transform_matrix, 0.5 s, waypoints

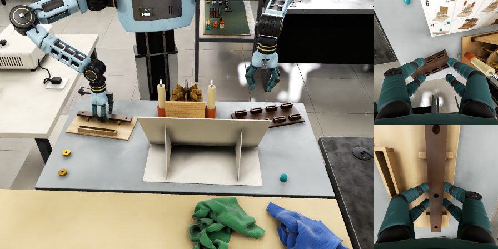R 283 -275 831, 0 0 -100, -92 38 0, 21, tips 19 -18 130, 19 20 131, -19 19 130, -19 -18 130. L 523 301 1062, 0 0 -100, -42 -91 0, 41, tips 19 28 131, 19 -29 131, -19 -29 131, -19 29 131. Base. Camera 1461 -152 1754, -74 15 -65, 20 98 -1
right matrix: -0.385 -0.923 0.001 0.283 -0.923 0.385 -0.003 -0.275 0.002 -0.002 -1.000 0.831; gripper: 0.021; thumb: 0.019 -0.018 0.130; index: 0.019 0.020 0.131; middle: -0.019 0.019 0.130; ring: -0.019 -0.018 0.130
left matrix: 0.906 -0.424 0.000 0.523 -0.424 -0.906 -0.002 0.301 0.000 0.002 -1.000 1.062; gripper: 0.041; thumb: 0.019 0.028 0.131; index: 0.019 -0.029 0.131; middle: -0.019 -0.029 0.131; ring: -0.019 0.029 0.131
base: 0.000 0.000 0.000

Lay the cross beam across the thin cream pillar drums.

right matrix: -0.354 -0.935 0.003 0.312 -0.935 0.354 -0.002 -0.238 0.000 -0.004 -1.000 0.948; gripper: 0.007; thumb: 0.019 0.003 0.121; index: 0.019 -0.012 0.114; middle: -0.019 -0.012 0.114; ring: -0.019 0.012 0.114
left matrix: 0.906 -0.424 0.000 0.523 -0.424 -0.906 -0.003 0.300 0.001 0.003 -1.000 1.062; gripper: 0.042; thumb: 0.019 0.029 0.131
